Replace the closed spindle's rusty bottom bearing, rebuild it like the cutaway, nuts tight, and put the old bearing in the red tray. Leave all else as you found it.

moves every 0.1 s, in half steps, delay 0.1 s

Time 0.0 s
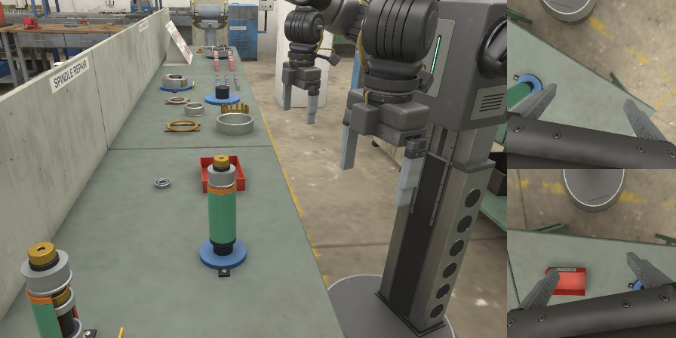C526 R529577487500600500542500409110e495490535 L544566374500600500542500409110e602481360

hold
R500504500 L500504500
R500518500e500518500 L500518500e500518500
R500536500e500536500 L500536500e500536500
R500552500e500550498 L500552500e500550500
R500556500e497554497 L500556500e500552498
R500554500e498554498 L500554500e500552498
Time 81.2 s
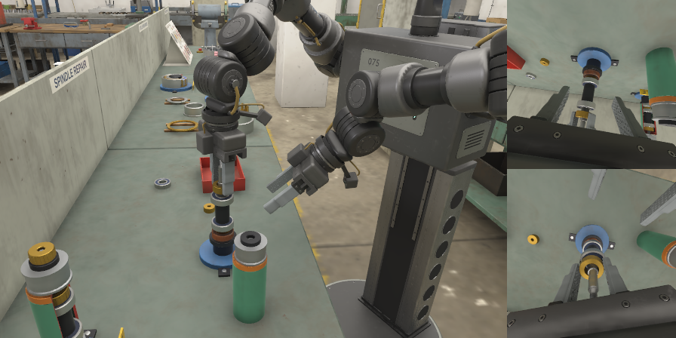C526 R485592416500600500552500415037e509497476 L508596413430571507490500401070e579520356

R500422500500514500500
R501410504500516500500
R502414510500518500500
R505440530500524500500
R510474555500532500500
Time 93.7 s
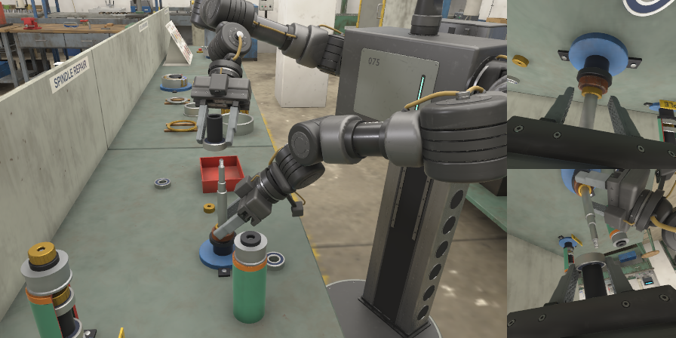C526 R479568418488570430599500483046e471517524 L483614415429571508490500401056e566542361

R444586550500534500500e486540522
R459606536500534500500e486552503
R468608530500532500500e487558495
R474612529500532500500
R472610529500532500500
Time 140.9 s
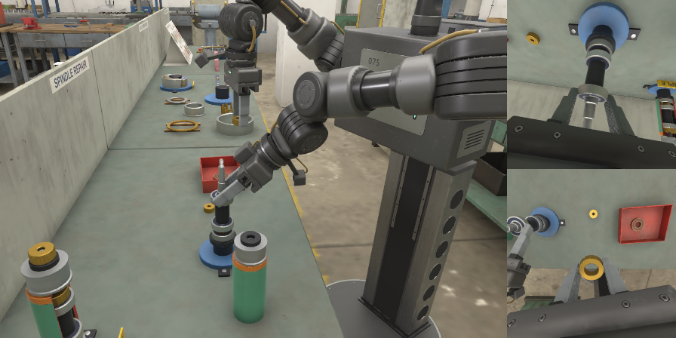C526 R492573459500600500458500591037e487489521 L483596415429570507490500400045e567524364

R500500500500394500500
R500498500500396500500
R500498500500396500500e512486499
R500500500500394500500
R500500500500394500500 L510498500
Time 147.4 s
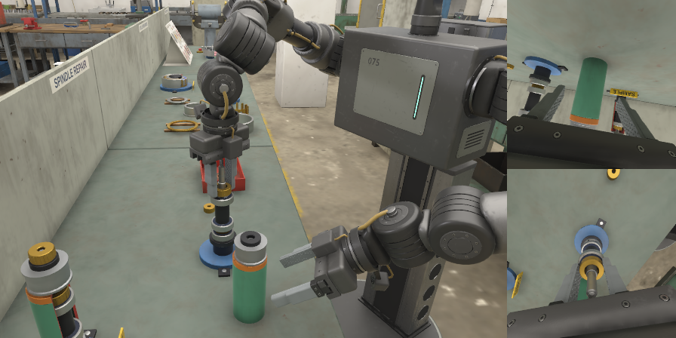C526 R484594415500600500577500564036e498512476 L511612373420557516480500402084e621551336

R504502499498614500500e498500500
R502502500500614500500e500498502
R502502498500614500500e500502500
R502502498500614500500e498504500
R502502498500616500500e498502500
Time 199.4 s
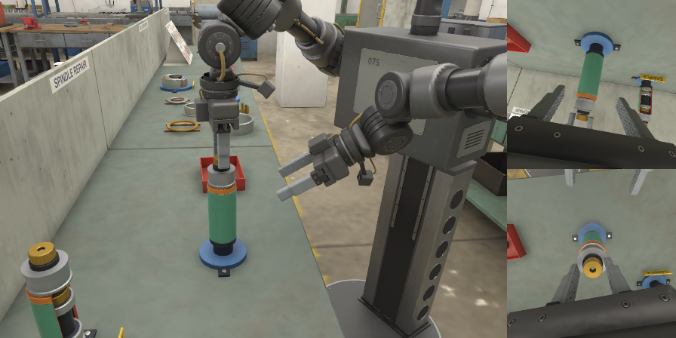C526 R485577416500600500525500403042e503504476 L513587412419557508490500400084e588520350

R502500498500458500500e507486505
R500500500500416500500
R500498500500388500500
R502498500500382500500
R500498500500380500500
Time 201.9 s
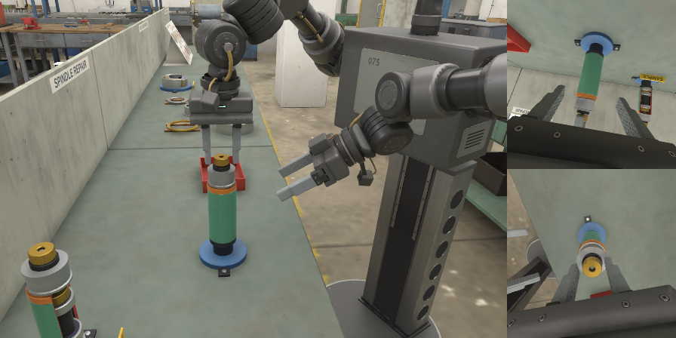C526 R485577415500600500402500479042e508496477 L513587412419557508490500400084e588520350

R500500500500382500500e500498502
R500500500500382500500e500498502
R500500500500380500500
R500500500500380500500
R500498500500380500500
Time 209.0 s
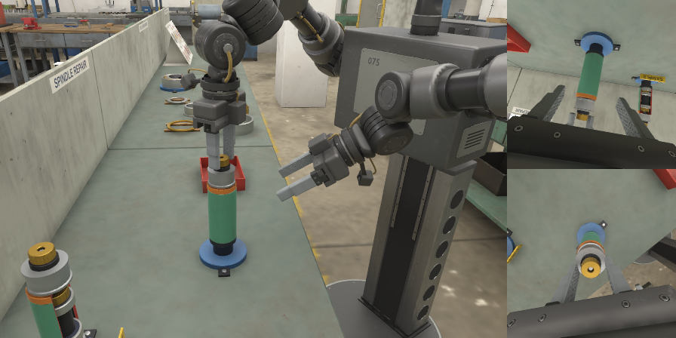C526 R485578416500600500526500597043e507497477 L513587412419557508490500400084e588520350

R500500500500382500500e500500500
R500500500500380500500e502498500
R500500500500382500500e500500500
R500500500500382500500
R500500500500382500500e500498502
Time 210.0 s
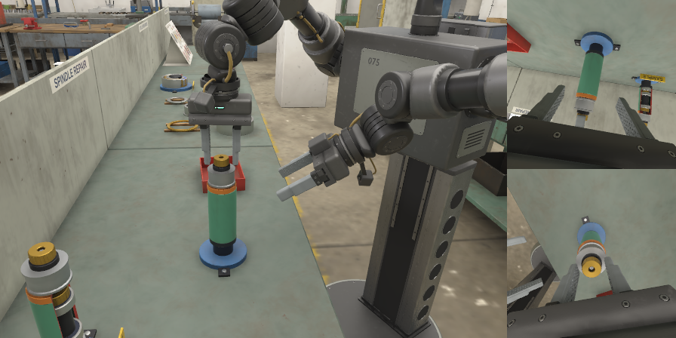C526 R485578415500600500401500490043e507496477 L513587412419557508490500400084e588520350

R500500502500382500500e498500500
R500500500500382500500e498502500
R500498500500382500500
R500500500500382500500
R500498500500380500500
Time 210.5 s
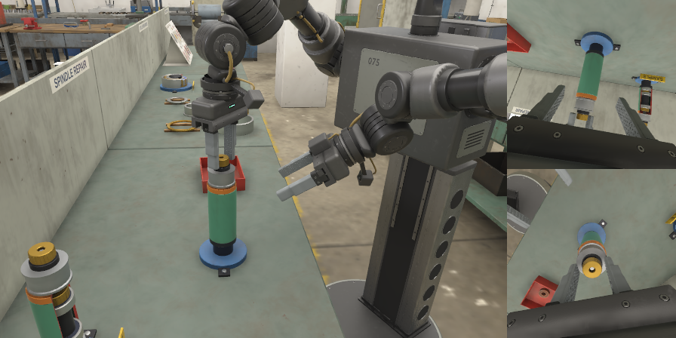C526 R485578415500600500467500406043e509495478 L513587412419557508490500400084e588520350

R502500500500382500500
R500500500500386500500
R500500502500422500500
R500498502500466500500
hold
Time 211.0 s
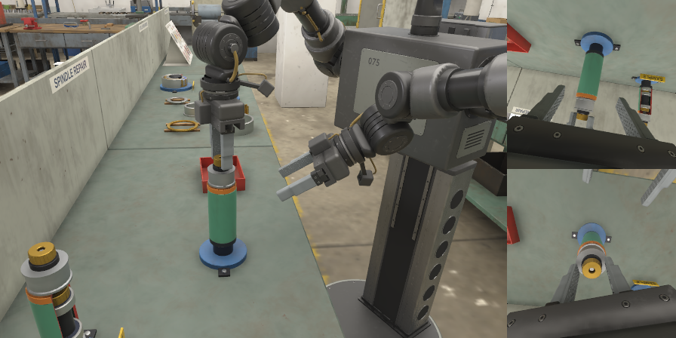C526 R485578415500600500547500412043e512491478 L513587412419557508490500400084e588520350

R500500500500500500460
R500500500500502500460
R500500500500502500460
R498500502500502500471
R500500500500504500500
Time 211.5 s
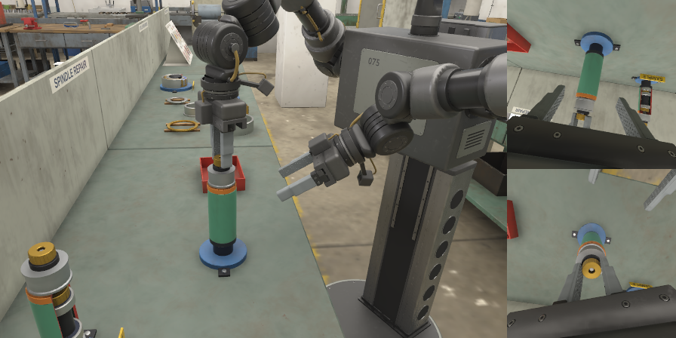C526 R485578415500600500550500413029e512491478 L513587412419557508490500400084e588520350

R500500500500540500500
R500500500500582500500
R498500500500610500500
R498500500500616500500
R498500502500616500500e475528498
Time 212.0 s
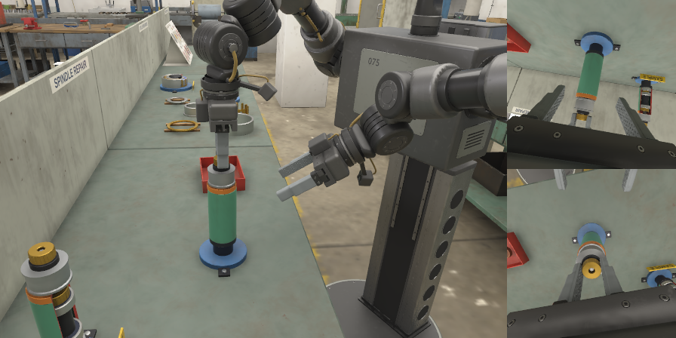C526 R485578415500600500505500400029e510493478 L513587412419557508490500400084e588520350

R498500502500616500500
R498500502500616500500
R499500504500616500500
R499500504500616500500
R501500504500618500500e489516496
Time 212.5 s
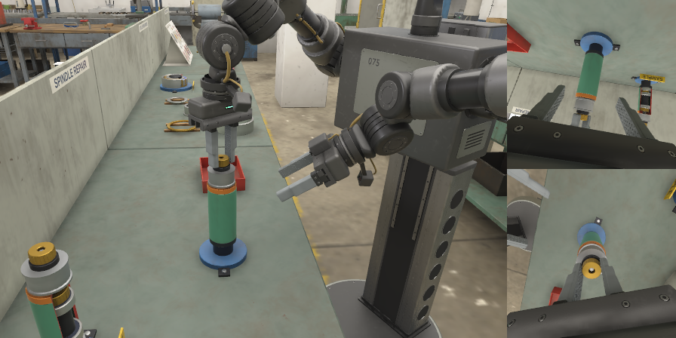C526 R485578415500600500419500441029e506499477 L513587412419557508490500400084e588520350

R501500504500616500500e496506499
R501500504500616500500e498502500
R501500506500614500500e498500502
R503500505500616500500e498500502
R503500505500616500500e498500502
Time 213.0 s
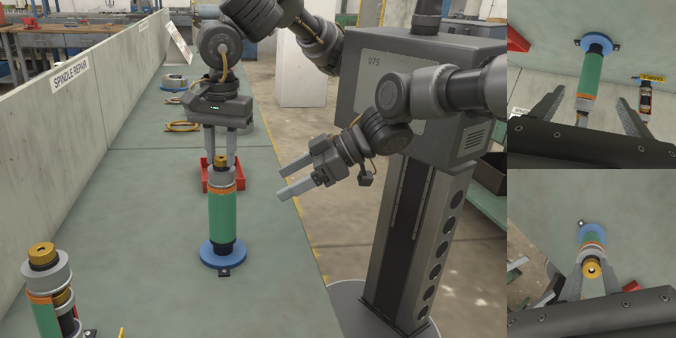C526 R484578415500600500411500546029e504502476 L513587412419557508490500400084e588520350

R503500505500616500500e500500500
R503500505500616500500e500498500
R505500503500614500500e500498500
R505500503500616500500e500498500
R505500503500616500500e502498500
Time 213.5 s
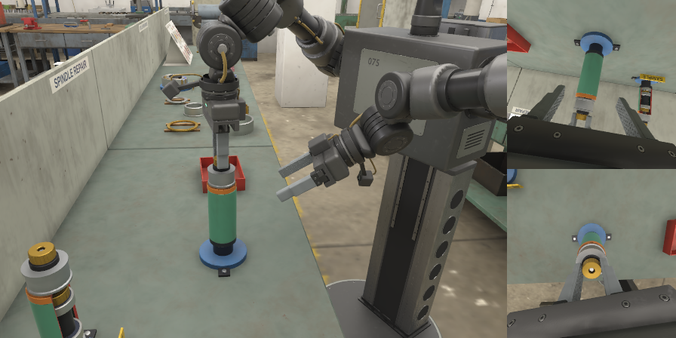C526 R484578415500600500482500598029e504502476 L513587412419557508490500400084e588519350

R505500503500616500500e500500500
R504500501500614498500e500500500
R504500501500614498500e500500500
R504500501500614500500e502498500
R504500501500616500500e500498502
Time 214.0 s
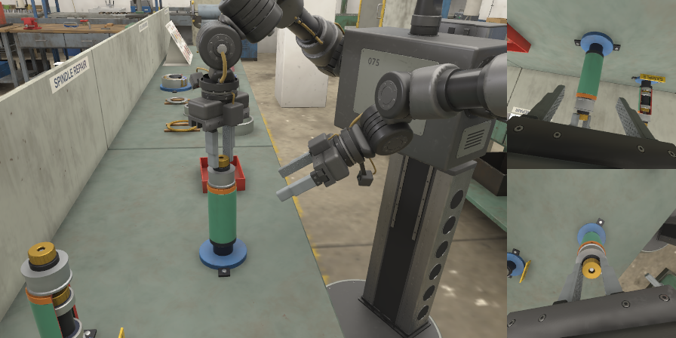C526 R484578415500600500573500568029e504502476 L513587412419557508490500400084e588520350

R502500500500618500500e498500502
R502500500500618500500e500500500
R502500500500616500500e500500500
R502500500500614500500e500502500
R500500500500612500500e496506501
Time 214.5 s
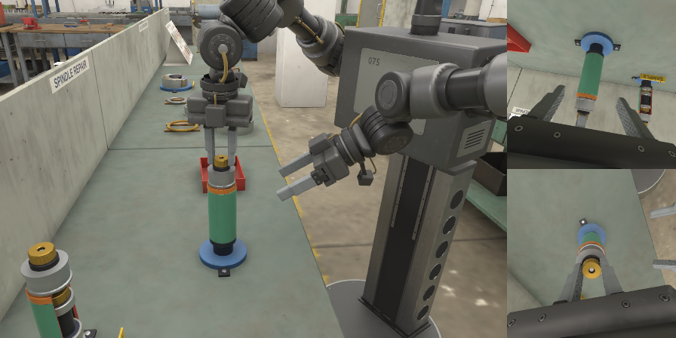C526 R485578416500600500594500466029e504502476 L513587412419557508490500400084e588520350

R500500500500578500500
R500500500500536500500
hold
hold
R500500500500504500522
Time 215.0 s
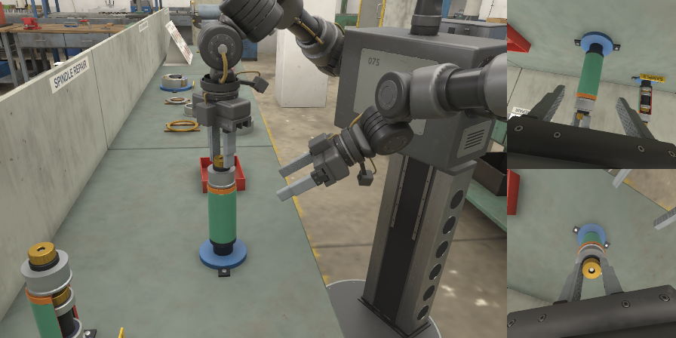C526 R485578415500600500572500430029e504503476 L513587412419557508490500400084e588520350

hold
hold
hold
R500498500
R500488500500496500500
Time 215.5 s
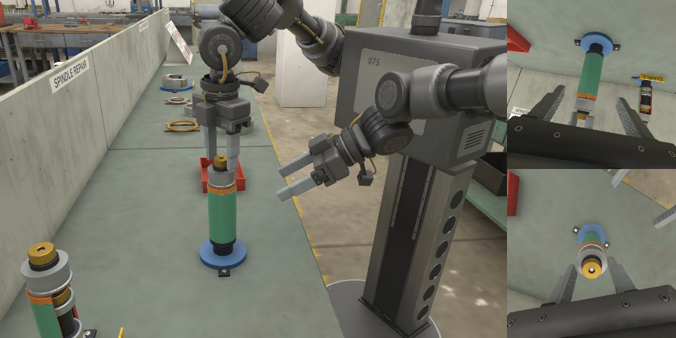C526 R485578415500600500571500429051e504503476 L513587412419557508490500400084e588520350

R500474502500490500530
R498462517500482500500
R496458538500474500500
R491470570498468500500
R488488593500464500500e446458598
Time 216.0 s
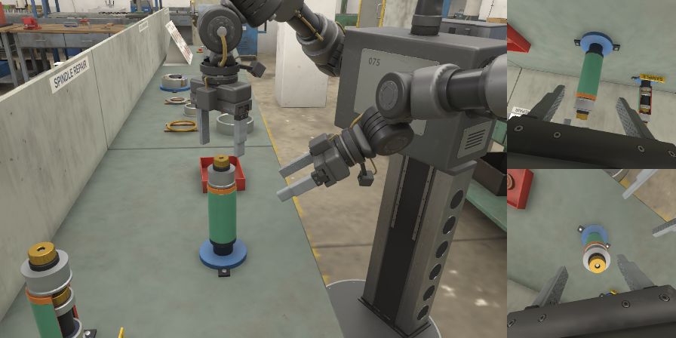C526 R484570422500600500582500443081e502496483 L513587412418557508490500400084e588520350

R485500606500464500500e445464609
R485502606500466500500e454472603
R488502601500466498500e459480602
R489500595502468498500
R491500576502474500500
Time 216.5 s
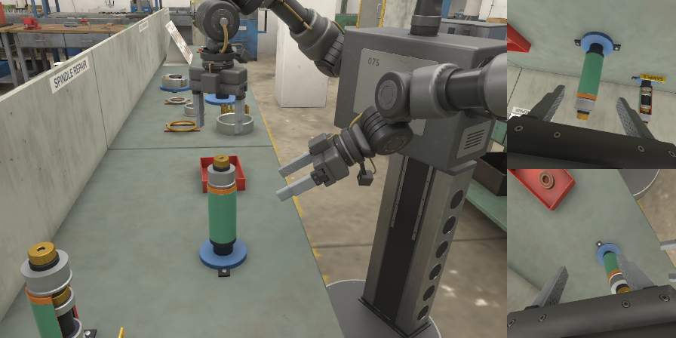C526 R481571447500600499595500470081e490489510 L513587412419557508490500400084e588520350

R493500551502484500500
R497500523500492500500
hold
hold
hold
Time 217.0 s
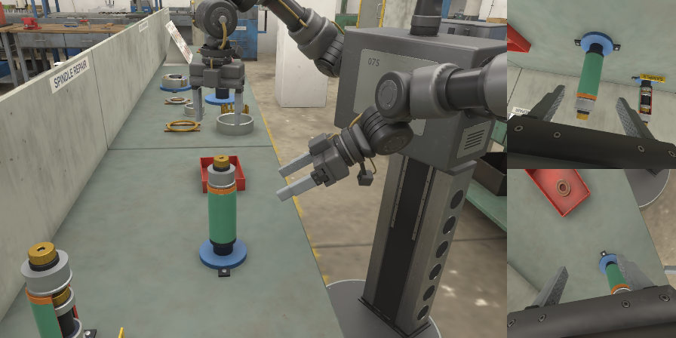C526 R480571454500600499597500477081e488488516 L513587412419557508490500400084e588520350

hold
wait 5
R500500502
hold
hold
hold
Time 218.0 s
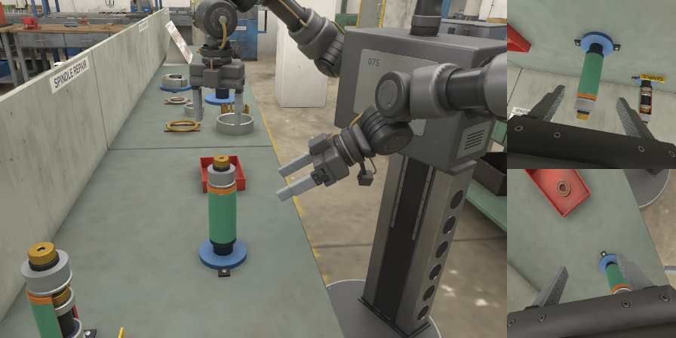C526 R480571454500600500597500477081e488488516 L513587412419557508490500400084e588520350

hold
hold
hold
hold
hold
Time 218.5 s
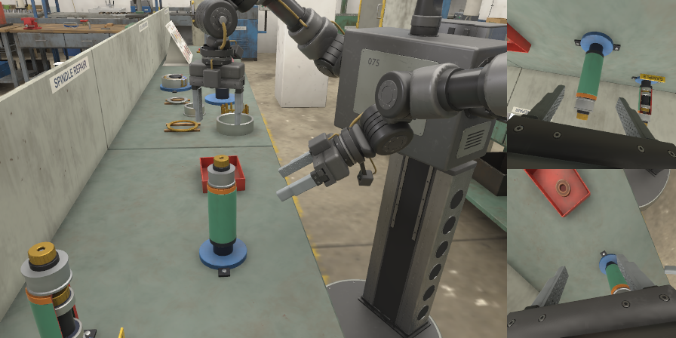C526 R480571454500600500597500477081e488488516 L513587412419557508490500400084e588520350

done
